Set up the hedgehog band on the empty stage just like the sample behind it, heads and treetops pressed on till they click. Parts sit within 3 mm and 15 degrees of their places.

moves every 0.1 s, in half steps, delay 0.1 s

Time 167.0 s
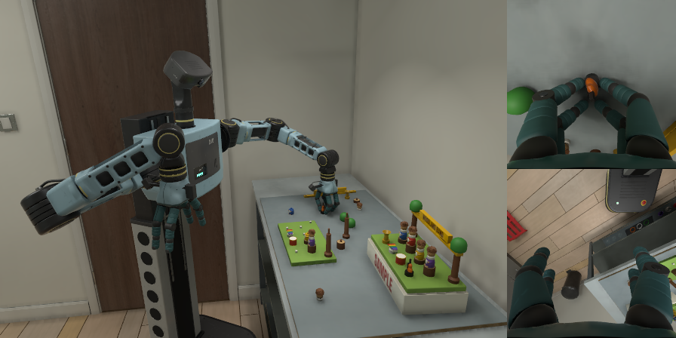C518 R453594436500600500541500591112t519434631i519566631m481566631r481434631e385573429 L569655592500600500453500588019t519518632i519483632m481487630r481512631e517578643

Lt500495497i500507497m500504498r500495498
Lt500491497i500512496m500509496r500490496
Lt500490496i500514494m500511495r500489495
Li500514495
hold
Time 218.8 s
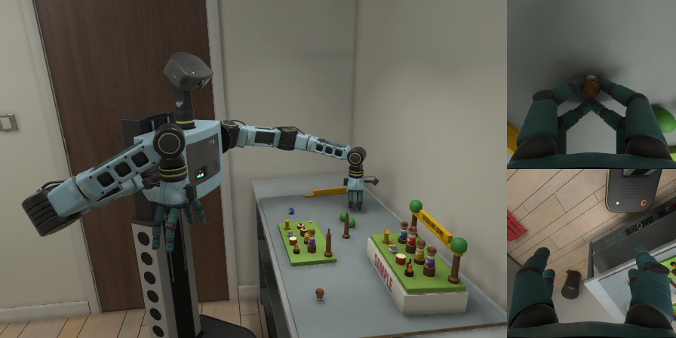C518 R453594436500600500541500591112t519434631i519566631m481566631r481434631e385574429 L599654596500600500478500402013t519514630i519485630m481494627r481506627e529584624

L456460457500546500500
L437454436499568501500
L422454419499584501500
L414460408499594501500
L412466402500598503500e503488497
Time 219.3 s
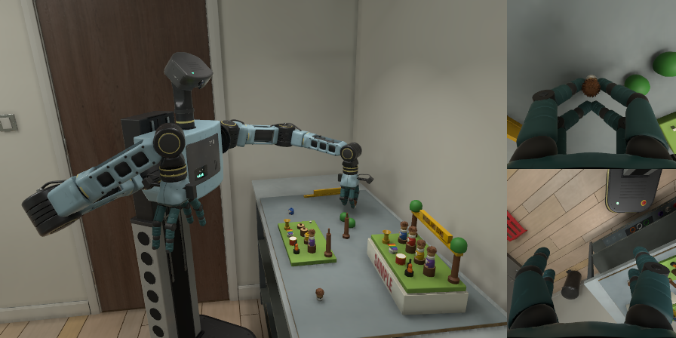C518 R453594436500600500541500591112t519434631i519566631m481566631r481434631e385574428 L588646584501600500438501421013t519514630i519485630m481494627r481506627e527581630

L412472396500600503500e509490486
L413478395500602503500e514494477
L414484392500602503500e517498468
L412484391499602501500
L411484386499604501500
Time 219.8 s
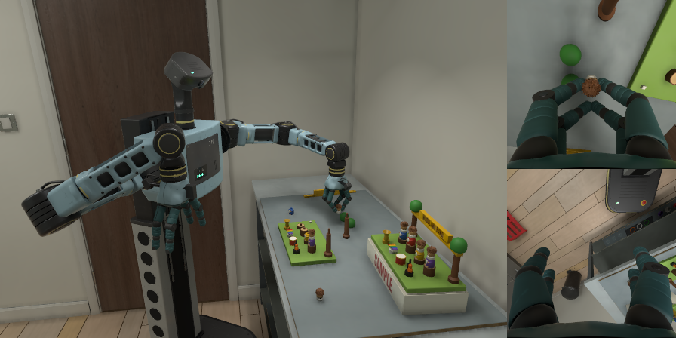C518 R453594436500600500541500591112t519434631i519566631m481566631r481434631e385574428 L569641561500600500401501485013t519514630i519485630m481494627r481506627e529580625

L413484385499604501500
L414486384500602500500
L417488384500598500500
L423494397499586501500
L437500415500572503500e514502428
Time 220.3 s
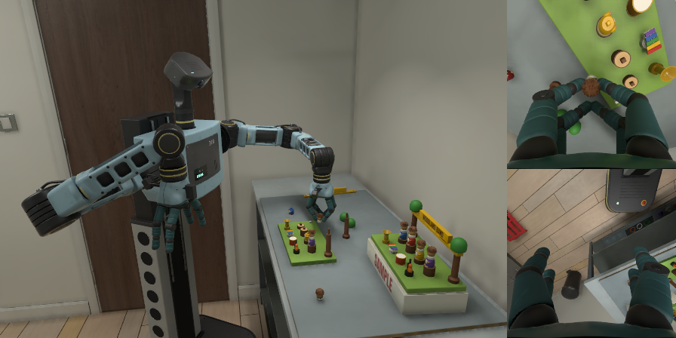C518 R453595436500600500541500591112t519434631i519566631m481566631r481434631e385574429 L551638536501600500418500557013t519514630i519485630m481494627r481506627e535581609

L456508445499548501500e508498449
L475510469499528501500e504498469
L489508488e501504486
hold
L499500501
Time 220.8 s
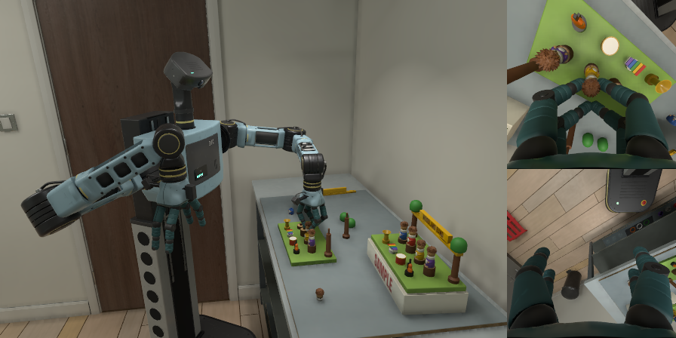C518 R453595436500600500541500591112t519434631i519566631m481566631r481434631e385574429 L543639526500600500438500578013t519514630i519485630m481494627r481506627e536581602

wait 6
L500500503
hold
hold
L498502504500494500500
L497504506500484500500
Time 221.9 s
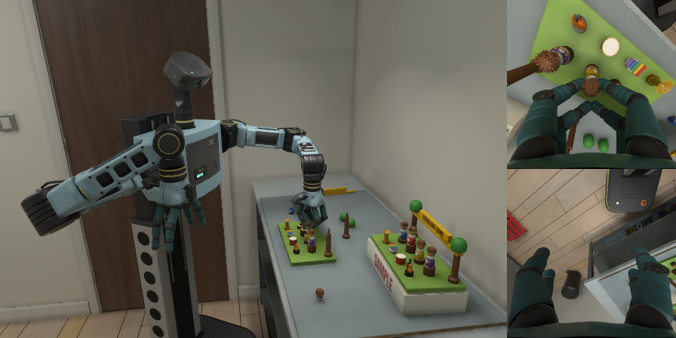C518 R453595436500600500541500591112t519434631i519566631m481566631r481434631e385574429 L543640526500600500437500578013t519514630i519485630m481494627r481506627e535581602

L495508507500482500500
L497512506500486500500
L497514503
L499514501
L499512501
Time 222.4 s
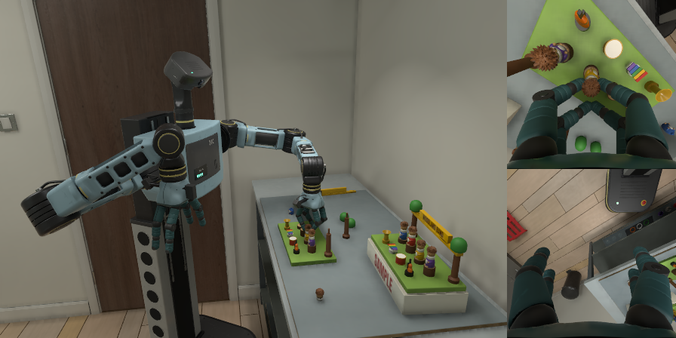C518 R453595436500600500541500591112t519434631i519566631m481566631r481434631e385574429 L543642527499600500430499572013t519514630i519485630m481494627r481506627e535583603

L500514503
L500514503
hold
L500500503
hold
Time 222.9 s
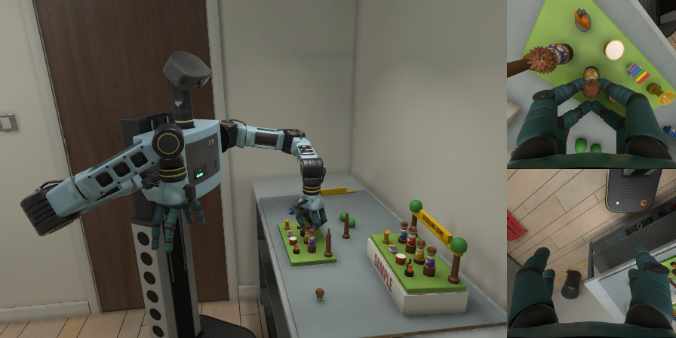C518 R453595436500600500541500591112t519434631i519566631m481566631r481434631e385574429 L543643527499600500430500572012t519514630i519486630m481494627r481506627e535583603

hold
hold
hold
hold
Lt500491497i500516493m500509496r500491496
Lt500497499i500506498m500503499r500497499
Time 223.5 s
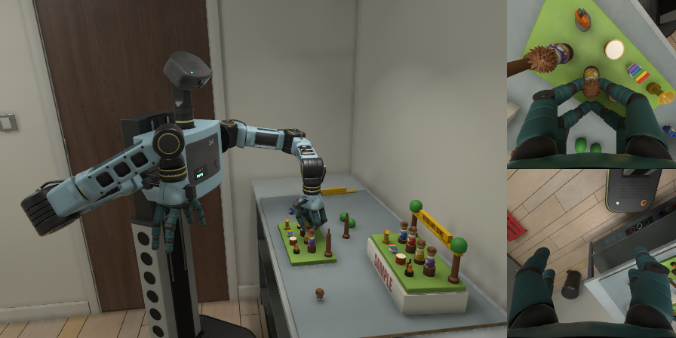C518 R453595436500600500541500591112t519434631i519566631m481566631r481434631e385574429 L543643527499600500430500572012t519514630i519486630m481494627r481506627e535583603

L498500504t500501500i500499500m500499500r500501500
Lt500503500i500497500m500497500r500503500
Lt500505500i500495500m500495500r500505500
Lt500510500i500490500m500487502r500513502
Lt500508501i500492501m500486503r500514503
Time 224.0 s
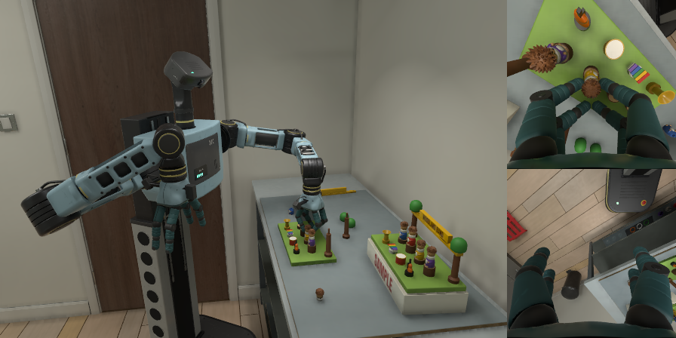C518 R453595436500600500541500591112t519434631i519566631m481566631r481434631e385574429 L543643527499600500430499572025t519520630i519480630m481488628r481512628e535583603

Lt500504501i500495501m500488503r500512503
hold
Lm500496501
Lr500502500
L499498501
L499494501m500499500r500501500
L500486503t500501500
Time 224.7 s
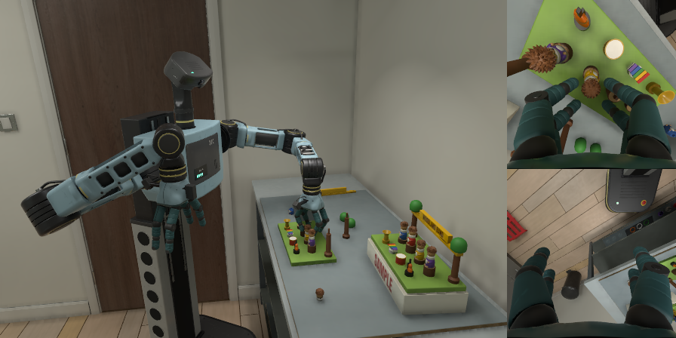C518 R453595436500600500541500591112t519434631i519566631m481566631r481434631e385574429 L543643527499600500430499572034t519524631i519475631m481476631r481524631e535583603

L503476503
L516460512
L533448524
L561442544
L587446561
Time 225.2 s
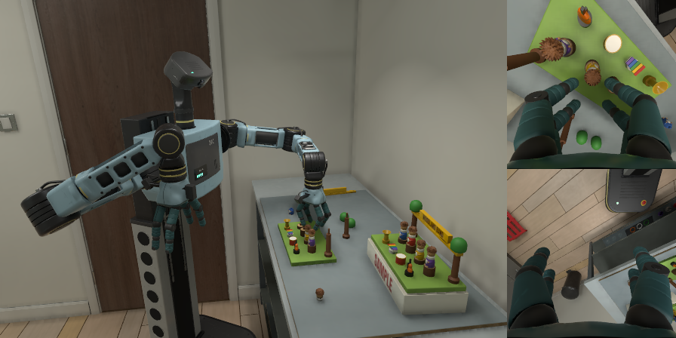C518 R453595436500600500541500591112t519434631i519566631m481566631r481434631e385574429 L545637528500600500430500572035t519525631i519475631m481475631r481524631e535581604

L604452571
L604460571
L585470558
L559480541500500497500
L531490523
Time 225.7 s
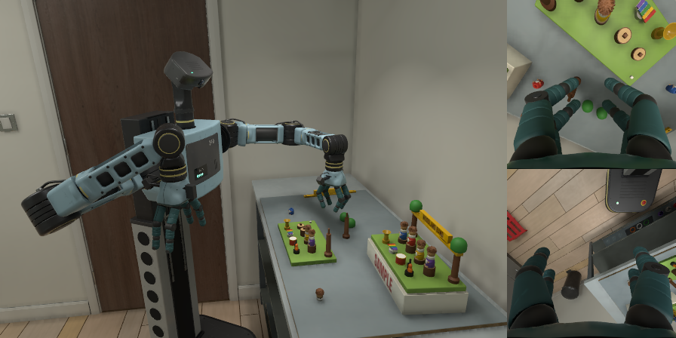C518 R453595436500600500541500591112t519434631i519566631m481566631r481434631e385574429 L567626542499600500430499572035t519525631i519475631m481475631r481524631e535576612

hold
L503498506
hold
hold
hold
B502497500
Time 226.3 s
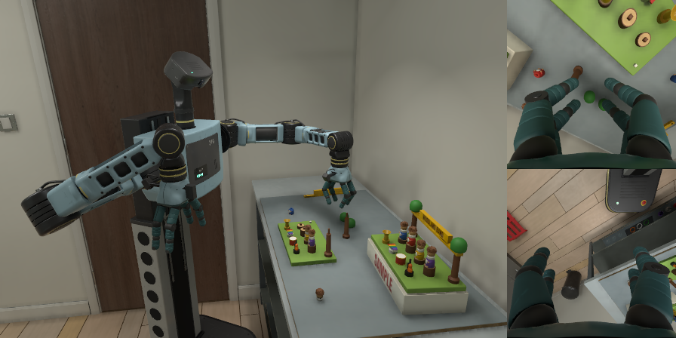C518 R453595436500600500541500591112t519434631i519566631m481566631r481434631e385574429 L570626544500600500431500572035t519525631i519475631m481475631r481524631e534576612

B507487500
B515474501
B522463502
B526455502
B527452502
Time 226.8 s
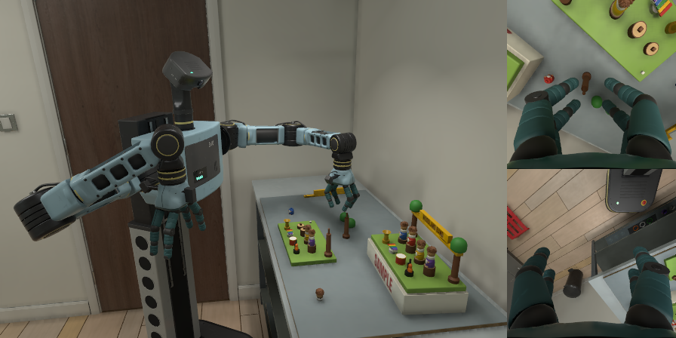C518 R455594422500600500541500591112t519434631i519566631m481566631r481434631e387574411 L571626531500600500430500572035t519525631i519475631m481475631r481524631e536576594

B526454501
B523460501
B517470501
B510482501
hold
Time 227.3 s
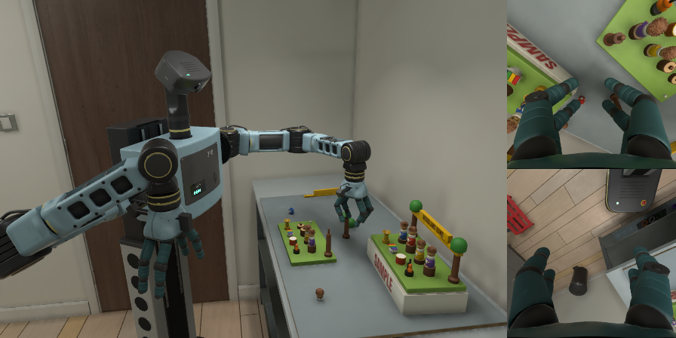C518 R458595396500600501541499591112t519434631i519566631m481566631r481434631e390574389 L574626506500600500430500571035t519525631i519475631m481475631r481524631e538576574

hold
hold
hold
hold
hold
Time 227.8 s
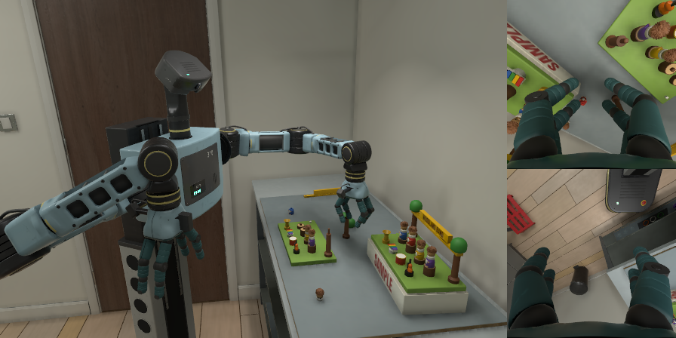C518 R458594397500600500541500591112t519434631i519566631m481566631r481434631e390574389 L574626506500600500430500571035t519525631i519475631m481475631r481524631e538576574

hold
hold
L500492506
L503488506500498500500
L515492514500490500500
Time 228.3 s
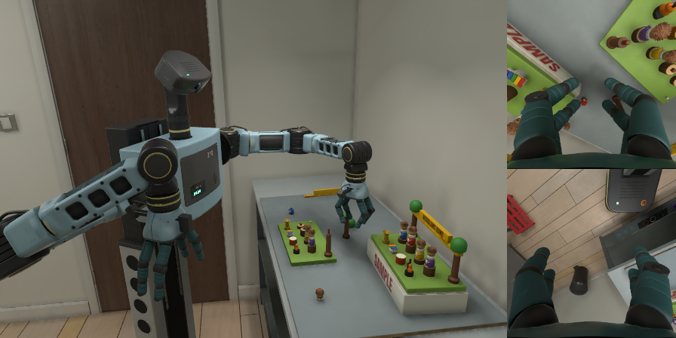C518 R458594397500600500541500591112t519434631i519566631m481566631r481434631e390574389 L574625506500600500430500571035t519525631i519475631m481475631r481524631e538576574

L531502526500480500500
L552526542500468500500
L568550555500460500500
L576570563500454500500
L579582564499454499500
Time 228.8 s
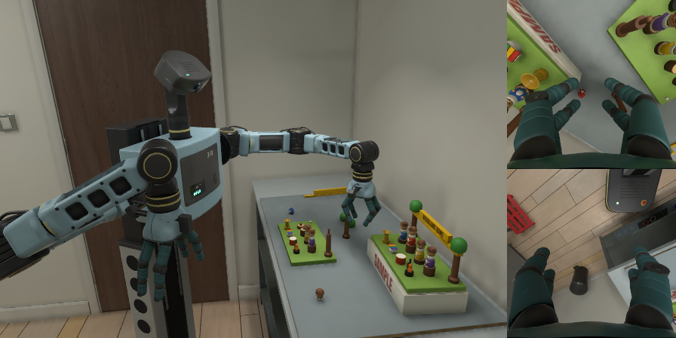C518 R458595397500600500541500591112t519434631i519566631m481566631r481434631e390574389 L583630513499600500417499556035t519525631i519475631m481475631r481524631e537578574

L569588559500458497500
L558590550500464497500
L539582535500474497500
L524574521500484497500
L511554512
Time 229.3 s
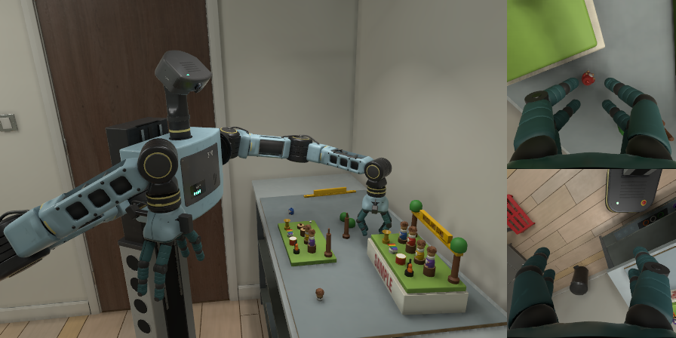C518 R458595397500600500541500591112t519434631i519566631m481566631r481434631e390574389 L597648524499600500405499532035t519525631i519475631m481475631r481524631e537585570

L503536506
L500520503
hold
hold
hold
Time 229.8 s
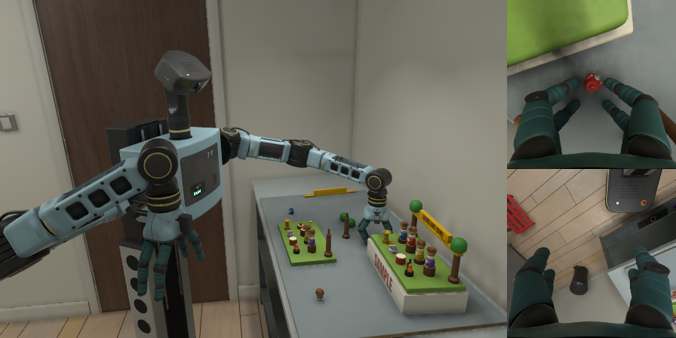C518 R458595397500600500541500591112t519434631i519566631m481566631r481434631e390574389 L598655524500600500405500530035t519525631i519475631m481475631r481524631e537587569

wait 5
L497498500
hold
hold
hold
Lt500488500i500513500m500512500r500488500
L497498500
Lt500494500i500506500m500506500r500494500
Lt500496498i500508497m500507497r500493497
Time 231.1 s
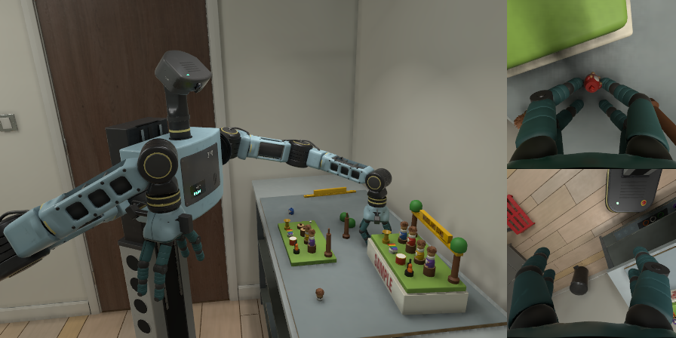C518 R458595397500600500541500591112t519434631i519566631m481566631r481434631e390574389 L598655524500600500405500530019t519517632i519482632m481484631r481515631e537587569

Lt500490496i500517493m500514494r500486494
Lt500485493i500523489m500520490r500480490
L499494501m500515492r500485492
L499484501t500485494i500524489m500512494r500488494e503488500
L493464504e502480511
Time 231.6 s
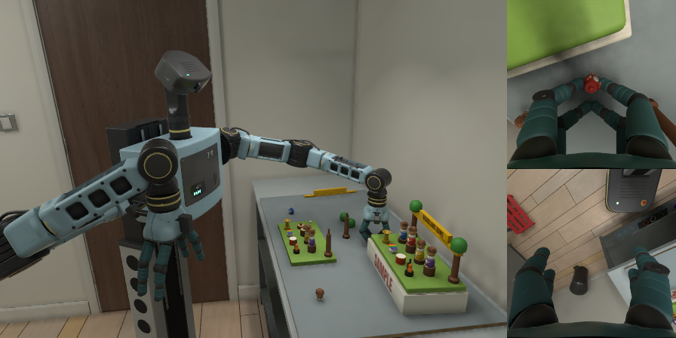C518 R458595397500600500541500591112t519434631i519566631m481566631r481434631e390574389 L598654524500600500405500530016t519516630i519484631m481494627r481505627e537586570

L481440506500504500500e500472527
L463416512500510500500
L444398518500514500500
L424394526501520501500
L406402530501524501500
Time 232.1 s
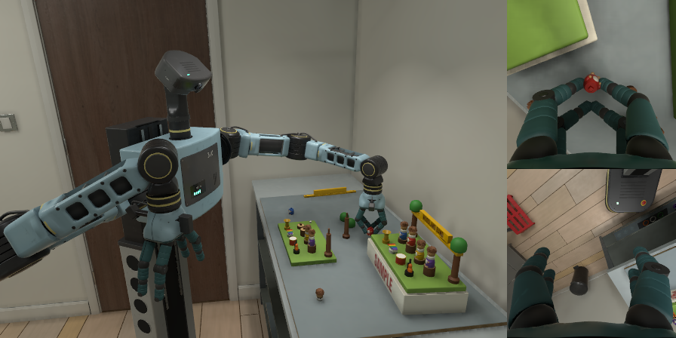C518 R458595397500600500541500591112t519434631i519566631m481566631r481434631e390574389 L593641525501600500406501534016t519516630i519484631m481494627r481505627e536581578

L391424534500528503500
L379454536500530503500
L371486538501534504500
L365514541501536504500
L366534540501534504500
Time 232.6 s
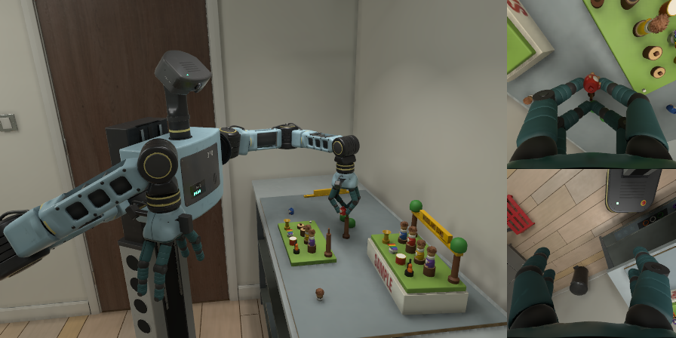C518 R458595397500600500541500591112t519434631i519566631m481566631r481434631e390574389 L570627532502600500415502553016t519516630i519484631m481494627r481505627e527576597

L372544537501532504500
L391550531500528503500
L417552524500522503500
L447550516500514503500
L473540508
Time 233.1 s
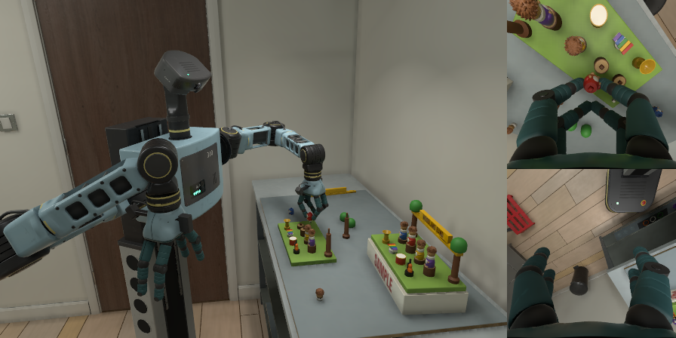C518 R458594397500600500541500591112t519434631i519566631m481566631r481434631e390574389 L545636540501600500429501570016t519516630i519484631m481494627r481505627e514576610

L489528502
hold
hold
hold
hold
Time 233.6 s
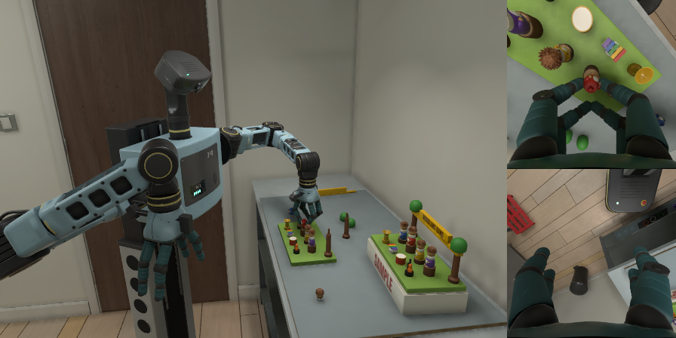C518 R458594397500600500541500591112t519434631i519566631m481566631r481434631e390574389 L542642540500600500431500573016t519516630i519484631m481494627r481505627e513576611

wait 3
L499500501500502500500
L499504501500506500500
L500508500500508500500
L500510500
L499510501
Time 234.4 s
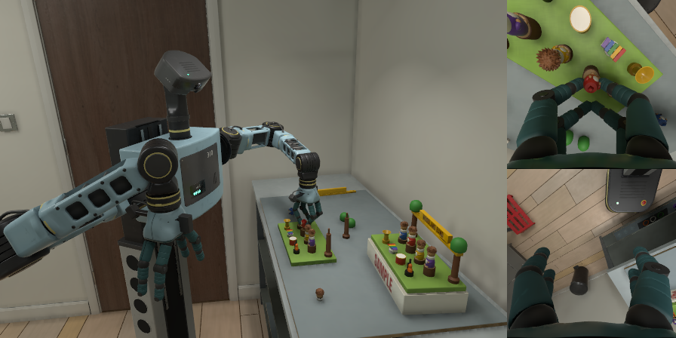C518 R458594397500600500541500591112t519434631i519566631m481566631r481434631e390574389 L542643540500600500433500575016t519516630i519484631m481494627r481505627e514577610

L499510501
L499510501
L499512501
L499510501
hold
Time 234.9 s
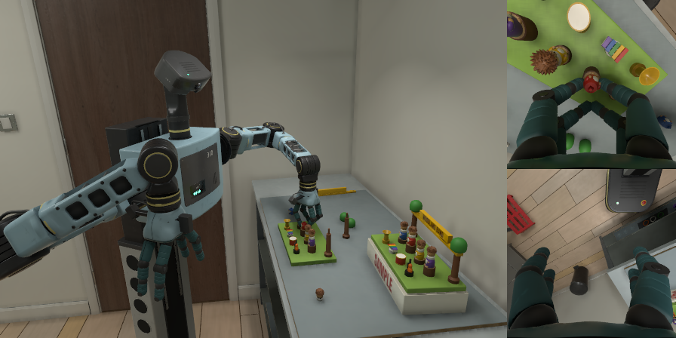C518 R458594397500600500541500591112t519434631i519566631m481566631r481434631e390574389 L542645540500600500434500575016t519516630i519484631m481494627r481505627e514577610

L499500501
hold
hold
L499500501
hold
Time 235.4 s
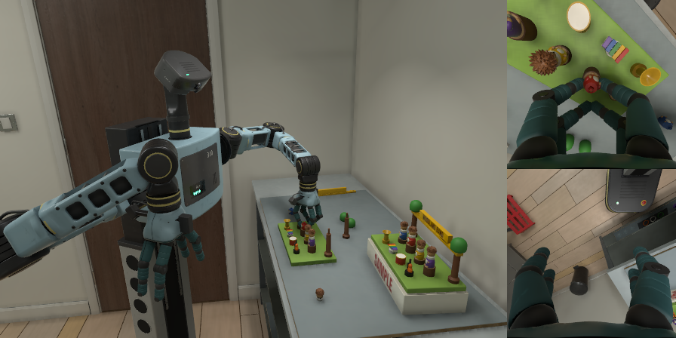C518 R458595397500600500541500591112t519434631i519566631m481566631r481434631e390574389 L542645540500600500434500575016t519516630i519484631m481494627r481505627e514577610

hold
Lt500489497i500519492m500509496r500491496
Lt500496499i500507498m500503499r500497499
Lt500501500i500499500m500499500r500501500
L499500501t500503500i500497500m500497500r500503500
Lt500504500i500495500m500495500r500505500
Lt500509500i500492500m500487502r500513502
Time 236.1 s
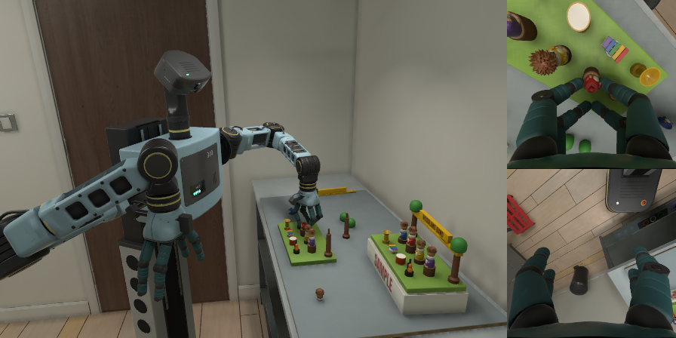C518 R458595397500600500541500591112t519434631i519566631m481566631r481434631e390574389 L542645540500600500434500575021t519519631i519481631m481492628r481508628e514577610

Lt500506500m500486503r500514503
Li500496500m500489503r500512503
L499498501i500499500m500493502
Lr500504501
hold
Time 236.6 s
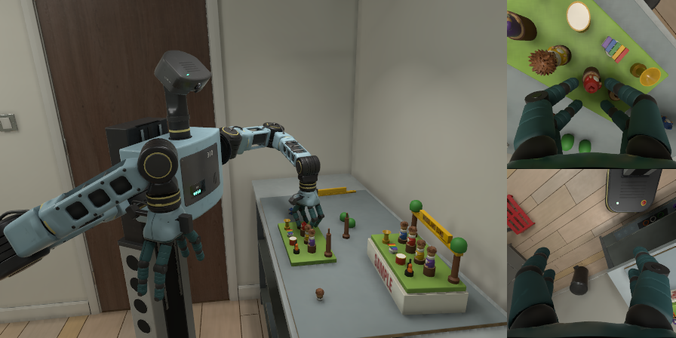C518 R458594397500600500541500591112t519434631i519566631m481566631r481434631e390574389 L542645540500600500434500575034t519525631i519475631m481477631r481523631e514577610

L499498501m500498500r500502500
L499496501
L499486501
L499476501
L500460508500498500500
L500450521500494500500
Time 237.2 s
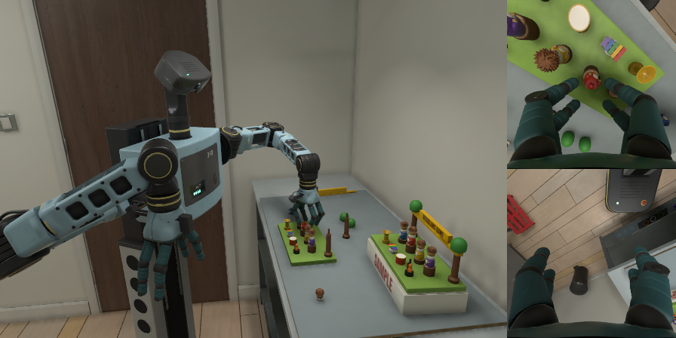C518 R458595397500600500541500591112t519434631i519566631m481566631r481434631e390574389 L542641541500600500434500575035t519525631i519475631m481475631r481525631e513576611

L502452550500486500500
L503466581500478500500
L500488613500468500500
L496508636500462500500
L485520648500460500500
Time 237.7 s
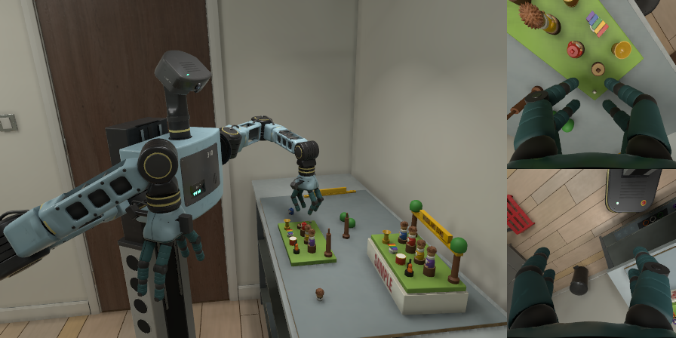C518 R458595397500600500541500591112t519434631i519566631m481566631r481434631e390574389 L542636559500600499422500562035t519525631i519475631m481475631r481525631e498569620

L476524650501458501500e382456531
L465526647503458500500e381460521
L459530637503460500500
L460538614501468499500
L464548586500476500500
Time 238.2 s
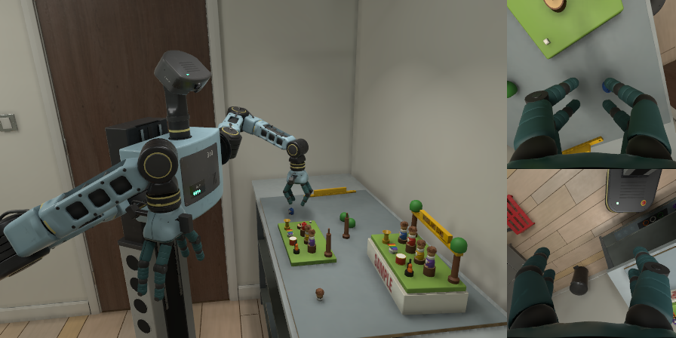C518 R458594397500600500541500591112t519434631i519566631m481566631r481434631e390574389 L537641587500600499408500538035t519525631i519475631m481475631r481525631e477561624

L477556553501484501500
L489560526
L495550510
L497536503
L497518500
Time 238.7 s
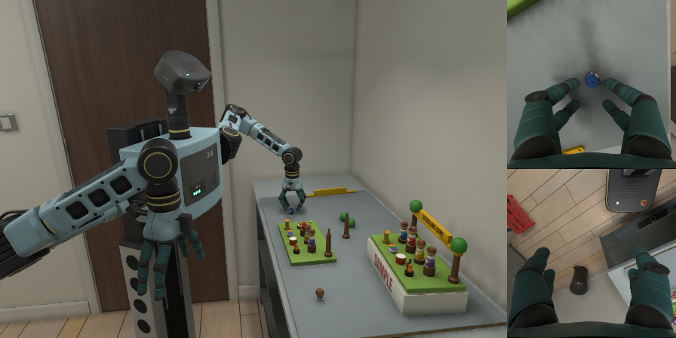C518 R458594397500600500541500591112t519434631i519566631m481566631r481434631e390574389 L533654596499600500404499530035t519525631i519475631m481475631r481525631e474560624

hold
hold
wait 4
L499500499t500488500i500513500m500512500r500488500
L499502499
Lt500494500i500506499m500506500r500494500
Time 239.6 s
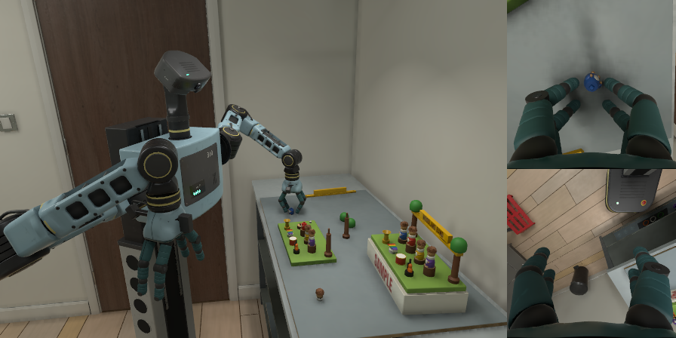C518 R458594397500600500541500591112t519434631i519566631m481566631r481434631e390574389 L533654596500600500404500530029t519522631i519477632m481477631r481523631e475560624

Lt500496498i500508496m500507497r500493497
Lt500491496i500517493m500514494r500486494
Lt500486493i500523489m500520490r500480490
Li500522490m500515492r500485492
Lt499485495i500523490m500511495r500489495
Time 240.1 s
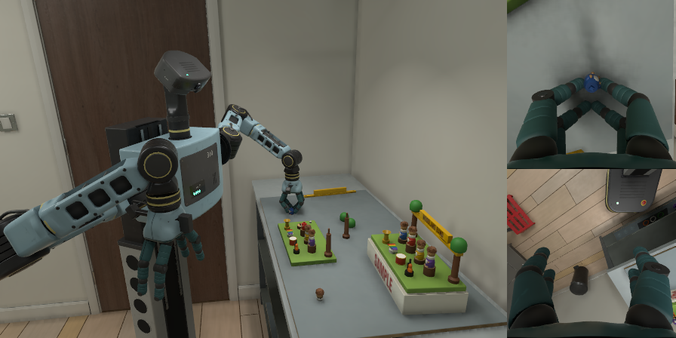C518 R458594397500600500541500591112t519434631i519566631m481566631r481434631e390574389 L533655596499600500404500530016t519516630i519484631m481494627r481506627e475560624

Lm500511495
L499498499t500486495
L500492494500502500500
L504484486500504500500
L508474464499512499500
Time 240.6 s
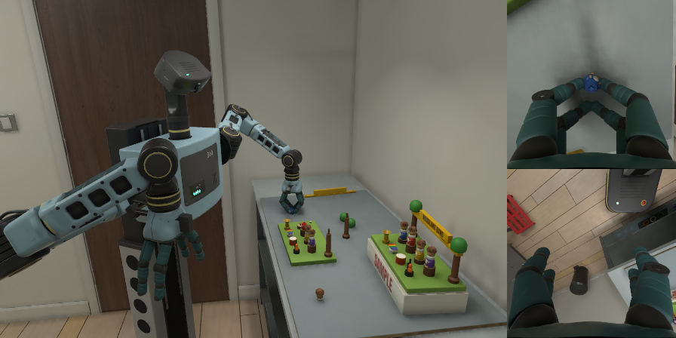C518 R458594397500600500541500591112t519434631i519566631m481566631r481434631e390574389 L533654595499600500405499530016t519515630i519483631m481494627r481506627e475560624

L513468437499522499500
L518464406500532500500e547522498
L523464382500540500500e567534496
L524466368500546500500
L523470367500546500500
